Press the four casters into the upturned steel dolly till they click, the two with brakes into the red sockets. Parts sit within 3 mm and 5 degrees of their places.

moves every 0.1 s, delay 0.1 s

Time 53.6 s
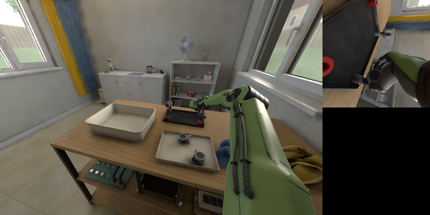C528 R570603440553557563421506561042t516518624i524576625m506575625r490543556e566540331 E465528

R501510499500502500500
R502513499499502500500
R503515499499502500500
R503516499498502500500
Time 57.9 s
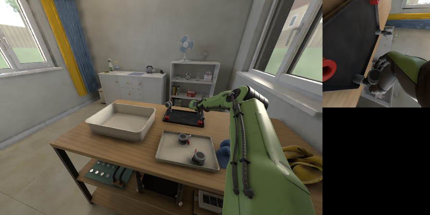C528 R570604440555554563423504563058t513510624i525582625m505584625r490543558e566540331 E465528

Rt501498500i499502500r500499505
R500500500r500499504
Rt501501500r500499504
hold
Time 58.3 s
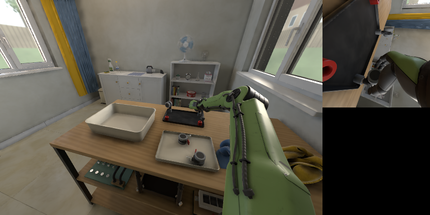C528 R570604440555554563423504564066t514506624i524587625m506587625r490541564e566540331 E465528

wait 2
R499498499
R498490497502498501500
R497482495504496502500t500503500i500497500m500497500
R496478493505496502500t500510500i499496500m500496500r500500499
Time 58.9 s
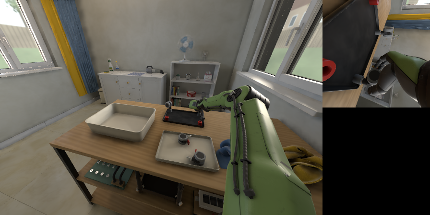C528 R570602439554554564422503563065t515507624i524587625m506587625r490541566e568539330 E465528

R496480494505496502500t500503500i500498500m500498500r500499500
R497487496
Rt500497500
hold
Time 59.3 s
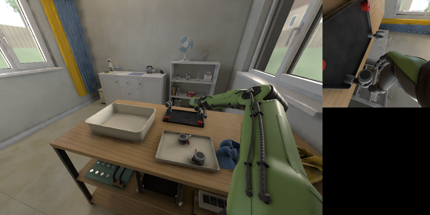C528 R568595438549551570419498559057t515511624i524584625m506584625r490540566e574537326 E465528

hold
R500499500
R500494500e500495500
R500488500e500488500
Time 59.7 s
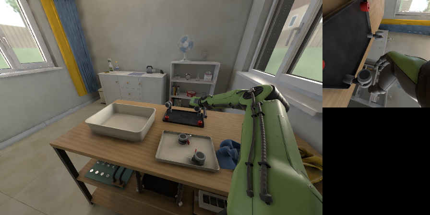C528 R568595438549551570419497559059t515510624i524584625m506584625r490540566e575537325 E465528

R499481499500500500500e500481500
R499477499e501478499
R500472499e502476498
R500470499e503476498
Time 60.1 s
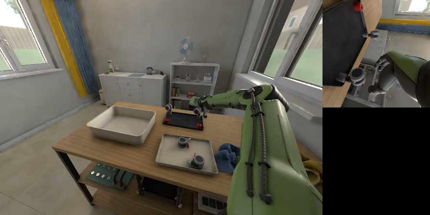C528 R568594438549551570419497559059t515510624i524584625m506584625r490540566e575539325 E465528

R500473499e501476499
R500474499e500476500
R500476499e500477500
R500474499e500476500
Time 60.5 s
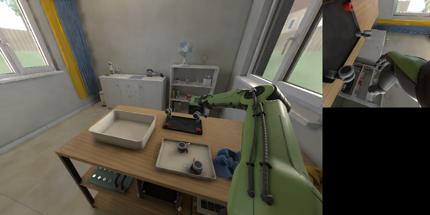C528 R568593438549551571419497558059t515510624i524584625m506584625r490540566e575538325 E465528

R499475499e500476500
R499474499e500476500
R499476499e500477500
R500475499e500477500
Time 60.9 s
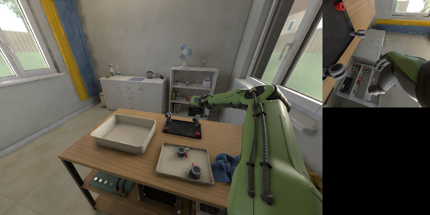C528 R568593438549551571419497558059t515510624i524584625m506584625r490540566e575538325 E465528

R500476499e500477500
R500475499e500477500
R500476499e500477500
R500479499e499477501
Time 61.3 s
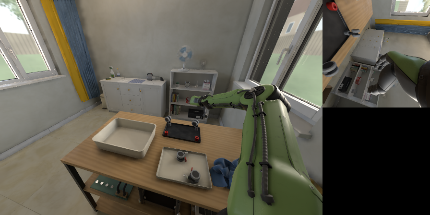C528 R568593438549551571419497558059t515510624i524584625m506584625r490540566e575538325 E465528

R500484499e498480502
R499490500e498487501
hold
hold
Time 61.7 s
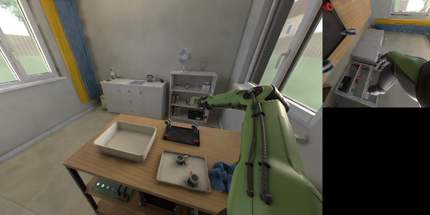C528 R568595438549551570419498559059t515510624i524584625m506584625r490540566e575538325 E465528

hold
hold
hold
R498507493500501503500
R497515486501502505500
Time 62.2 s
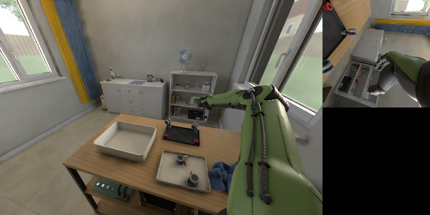C528 R568595438549551570419498559059t515510624i524584625m506584625r490540566e575537325 E465528

R496525476502504507500
R493529468504506508500
R489534458504509508500
R485534452504511508500
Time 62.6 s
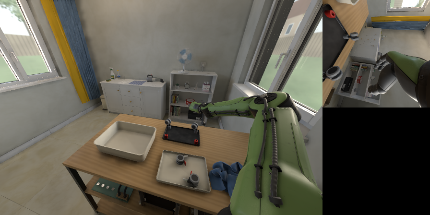C528 R566604429548554569423489563059t515510624i524584625m506584625r490540566e583543321 E465528

R482535449502512509500
R481534450500512510500
R480535452498513511500
R477537454496515512500
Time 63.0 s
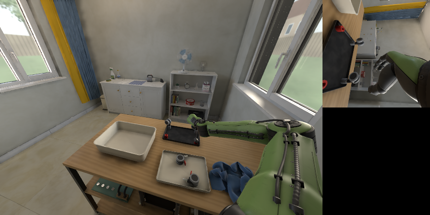C528 R559618409552558562437477574059t515510624i524584625m506584625r490540566e596563311 E465528

R473537456493516513500
R470533457490517513500
R467527456487518511500
R465521456484517510500
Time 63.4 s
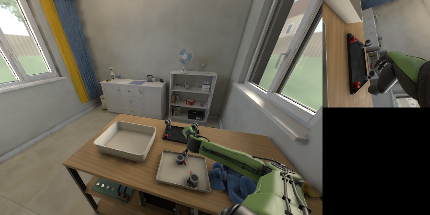C528 R549633390552573545459475588059t515510624i524584625m506584625r490540566e593600301 E465528

R467517461483515509500
R472514469484513508500
R479513479487510506500
R486511487491506505500
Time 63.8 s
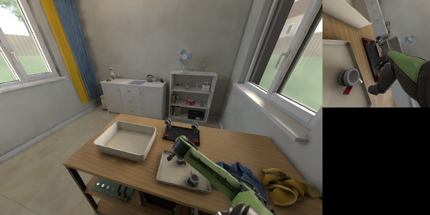C528 R535641373548586516481492598059t515510624i524584625m506584625r490540566e574623298 E465528

R493508494495503503500
hold
hold
R500499500500500500500
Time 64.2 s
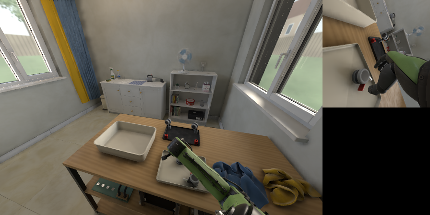C528 R531645369545589506487500599059t515510624i524584625m506584625r490540566e567627298 E465528

hold
hold
hold
R500500500
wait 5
R500500500
hold
hold
R497509500500500502500
R494517500499500504500
R494521499499500504500
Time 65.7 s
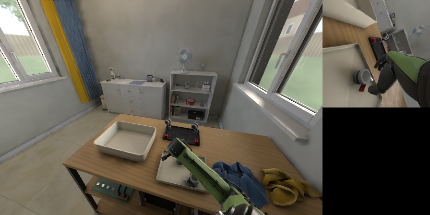C528 R531647369543590506487500599059t515510624i524584625m506584625r490540566e567627298 E465528

R496518499499500504500
R498515499
R500512500500500502500
hold
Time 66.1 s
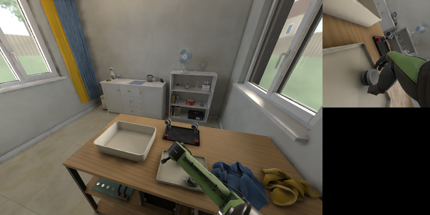C528 R529654369539592505488500599059t515510624i524584625m506584625r490540566e566630295 E465528

R500502500
hold
Rt500506500i500495500m500495500
hold
Ri500495500m500495500
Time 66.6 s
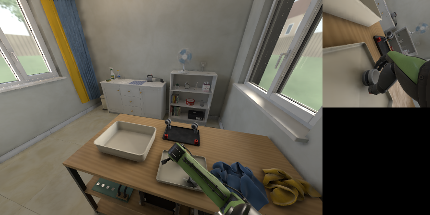C528 R529655369538592505488500599053t515513624i524581625m506581625r490540566e566630294 E465528

Rt500504500i500495500m500495500
Rt500504500i500495500m500495500
Rt500499500i500498500m500499500
Rt501512498i499495499m500496499r500501499
Rt502526494i499489498m500490497r500500497
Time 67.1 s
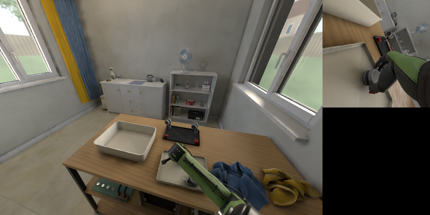C528 R529655369538592505488500599047t515515624i524576626m506577625r490540566e566630294 E465528

Rt503536489i498483496m500484495
Rt503534490r500500497
Rt503534490i498481496m499482495r500500497
Rr500500497
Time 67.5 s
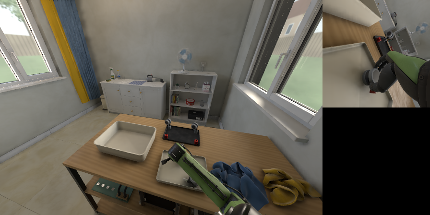C528 R529655369538592505488500599042t515518624i524576625m506576625r490540562e566630294 E465528

Rr500500497
hold
Rt504535489r500501497
R499494500500500499500
R499483500500500498500
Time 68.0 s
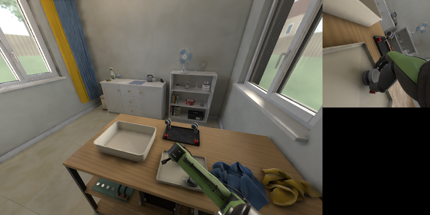C528 R529655369538592505488500599042t515518624i524575625m506575625r490541557e566630294 E465528

R496471504501502499500r500501499
R492463511501505501500
R488463526501510505500
R486469544501516511500r500501499
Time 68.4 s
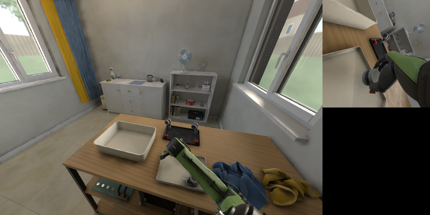C528 R528645371539592505491499600042t515518624i524575625m506575625r490542556e563628299 E465528

R484477558501520515500
R483484562502521518500
R481488558504520520500
R478489548508519521500
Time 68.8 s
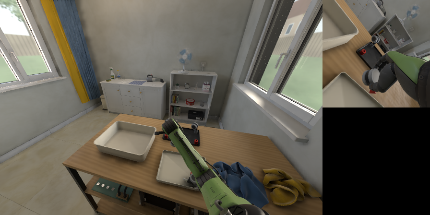C528 R520635391521598498516499599042t515518624i524575625m506575625r490543555e546622315 E465528

R478489533512517521500
R483489516517515520500
R491491505520514519500
R498494499521512519500
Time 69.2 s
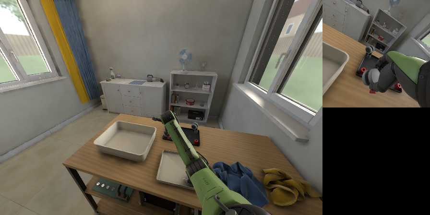C528 R511631406492599510541494591042t515518624i524575625m506575625r490543555e539617321 E465528

R503498500520511520500
R505501504519510521500
R508504510517509523500
R510507516516508524500
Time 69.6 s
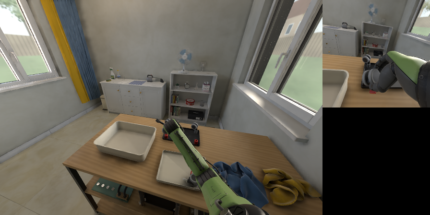C528 R511629408470587540558483580042t515518624i524575625m506575625r490543555e550623313 E465528

R512511522514506526500
R514514526513505527500
R513517527511503526500
R511517527509501523500
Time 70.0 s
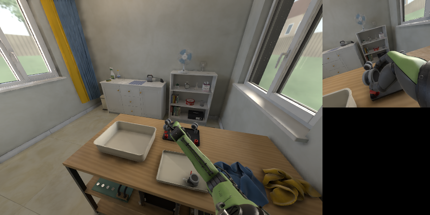C528 R514632417447561559570491571042t515518624i524575625m506575625r490543555e559623309 E465528

R505515523507499518500
R498511517506498513500
R495506510504498508500
hold
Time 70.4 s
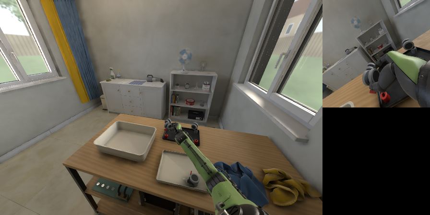C528 R516638426433539564570503572042t515518624i524575625m506575625r490543555e557623309 E465528

hold
hold
hold
hold
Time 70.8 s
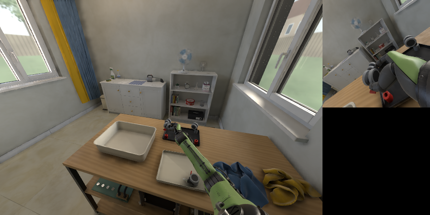C528 R515639428432536564569504572042t515518624i524575625m506575625r490543555e556623310 E465528

R500499501
hold
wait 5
R495501491500499500500
R491502483499497500500
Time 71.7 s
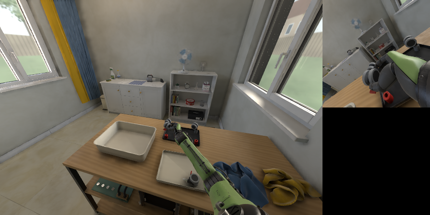C528 R515638428432536564569504572042t515518624i524575625m506575625r490543555e556623310 E465528

R491503480499497500500
R492503482499497500500
R494506486
R495507490500498500500
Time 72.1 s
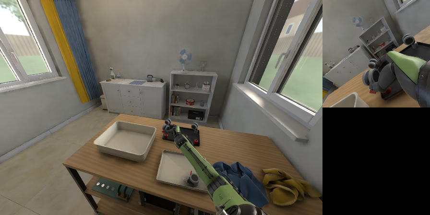C528 R512639421430536561567504574042t515518624i524575625m506575625r490543555e559625306 E465528

R497507495500498500500
R498507497
R500507499500499500500
R500507500
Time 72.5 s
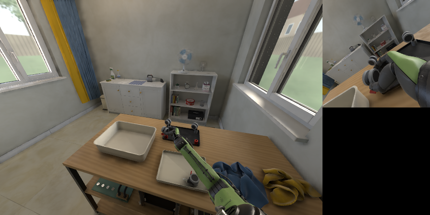C528 R510642418428537559565505576042t515518624i524575625m506575625r490543555e560626304 E465528

R500506500500499500500
R500506500
hold
hold
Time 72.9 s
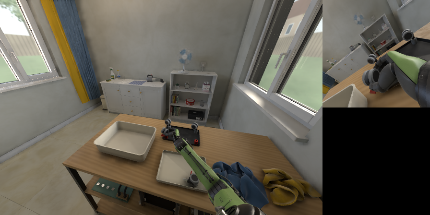C528 R510645418428537558564505577042t515518624i524575625m506575625r490543555e559627304 E465528

hold
R500503500t503541485i497478494m500480493
R500506500500499500500t504542485i497477494
R500508500t504542484m500479492
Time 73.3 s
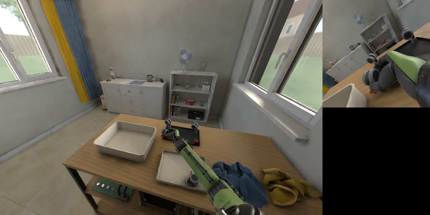C528 R510646418427537558564505577042t515518624i523575625m506575625r490543555e559627304 E465528

R500507500
R501508499500499500500
R502509499m500479493
R502511498
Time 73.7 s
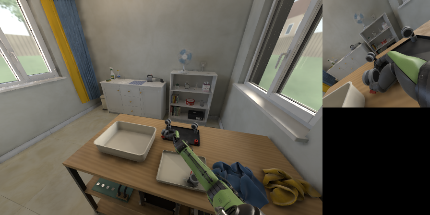C528 R510649418427536557563504578042t515518624i523575625m506575625r490543555e558628304 E465528

R502513498
R502515498499500499500
R503518498498500499500
R503520498498500499500
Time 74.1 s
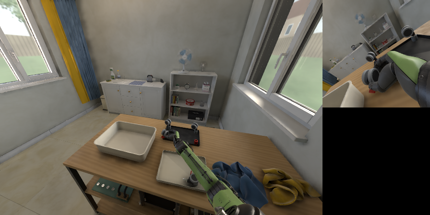C528 R511650419426535557562503579042t517518624i525576625m507575625r490543555e558628304 E465528

R503521498
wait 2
R502520498496501499500
hold
R502518498
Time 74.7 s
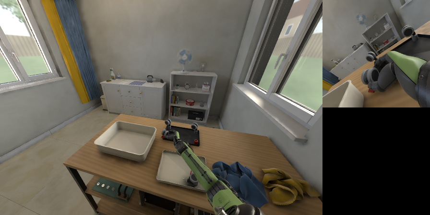C528 R511650419425534557561502579041t520518624i525576625m507574625r490543555e558628305 E465528

R501510499497501499500
R501502500499500500500
R500498500t501543484i496477494
R500495500500500500500
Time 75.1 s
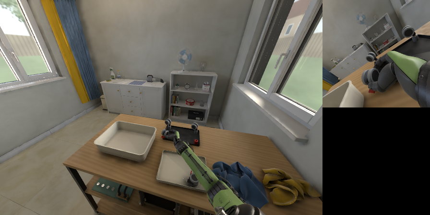C528 R511649418425534557561502579042t518518624i524575625m506574625r490543555e558628304 E465528

R500495499
hold
hold
R500499499500500500500
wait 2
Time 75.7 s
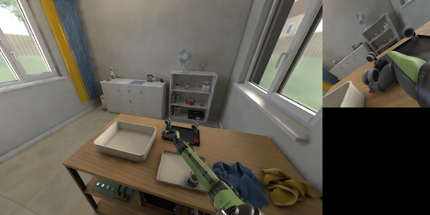C528 R511649418425535557561503579042t517518624i524575625m506574625r490543555e559628303 E465528

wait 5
Rt503541485i498479494m500481493
Rt501521495i499490498m500491497
Rt500499500i499500500m500500501
Rt500498500i500502500m500501500
Rt500498500i500503500m500502500
Rt500497500i500503500m500503500
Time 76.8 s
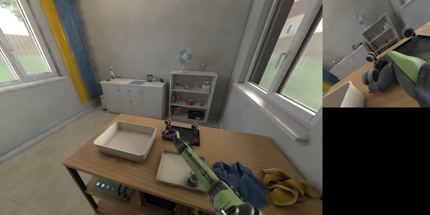C528 R511649418425535557561503579046t517515624i524578625m505576626r490543555e559628303 E465528

Rt500491500i500507500m501509500r500499503
Rt499490500i500509500m501513499r500499505
R500501500t498494500i500506500m501508500r500499506
Rm500502500r500499506
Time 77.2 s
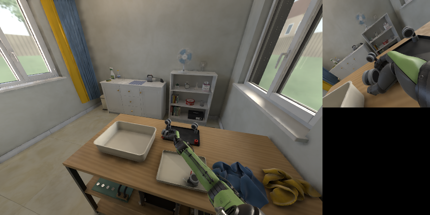C528 R511649418425535557561502579065t517507624i524586625m506588625r490542559e559628303 E465528

Rr500499505
Rr500499504
Rt500501500m500499500
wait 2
R502489498501500501500
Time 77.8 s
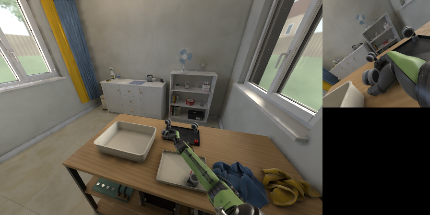C528 R511649418425535557561502579065t515506624i524587625m506587625r490540566e559628303 E465528

R505478495502500500500t500503500i500497500m500497500
R507469492502500496500t500511500i499495500m500495499r500500499
R506467490501500492500t500503500i500497500m500498500r500500501
R500469488502500484500t500512499i499494500m500494499r500500499
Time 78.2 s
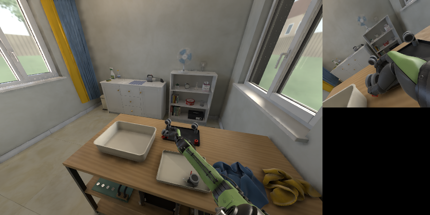C528 R513642416426535557561500579059t515510624i524584625m506584625r490540566e564626303 E465528

R493476486501498477500t499497500i500501500m500501500r500500501
R486485483500497474500
R483493480498495473500t500493500
R484497478497495475500
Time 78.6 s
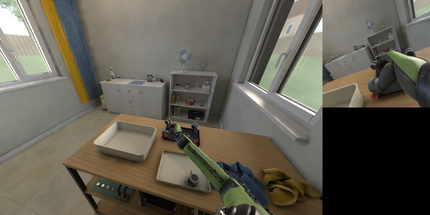C528 R511632411438554557557482580055t515513624i523583625m506583625r490540566e568623303 E465528

R487497479497495479500
R492494482498496484500
R495492486498497488500
R498494492
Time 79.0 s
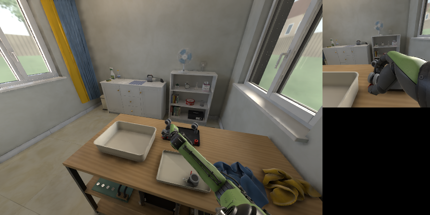C528 R507631402454573551545470584059t515510624i524584625m506584625r490540567e565625303 E465528

R498498497
R499500499500500500500
hold
R500500500 B500500499
B500500492
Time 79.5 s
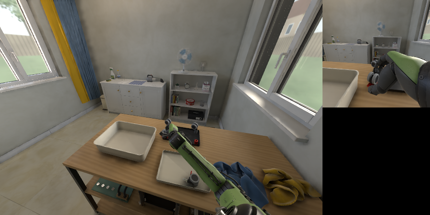C528 R506629400457576550542468585059t515510624i524584625m506584625r490540567e564625303 E465528

B500500479
R501500500 B500500463
B500500449
B500500438
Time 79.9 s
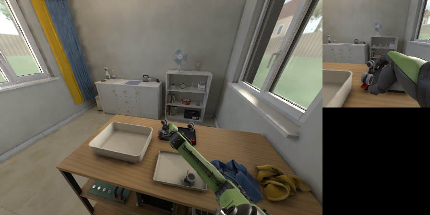C528 R507630400458576550542468585059t515510624i524584625m506584625r490540567e565625303 E465528

R501500499 B500500429
B500500424
B500500422
R501499500 B500500424
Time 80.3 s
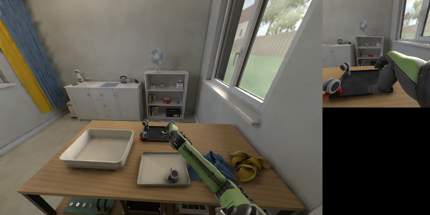C528 R507630400458576550542468585059t515510624i524584625m506584625r490540567e565625303 E465528

B500500429
R500500500 B500500438
R499500500 B500500449
B500500463
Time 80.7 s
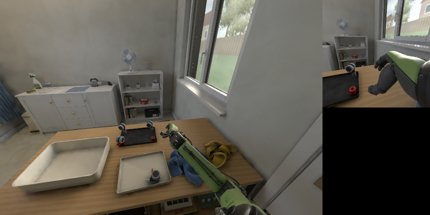C528 R507630400457575550542468585059t515510624i524584625m506584625r490540567e565625303 E465528

R499499500 B500500478
R498499500
hold
hold
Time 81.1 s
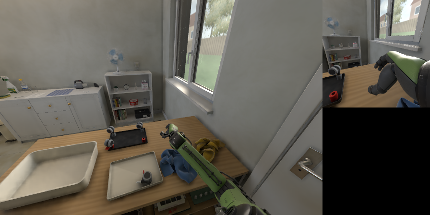C528 R507630400457576550542468585059t515510624i524584625m506584625r490540567e565625303 E465528

hold
R500500500
hold
hold
R496503492499499499500
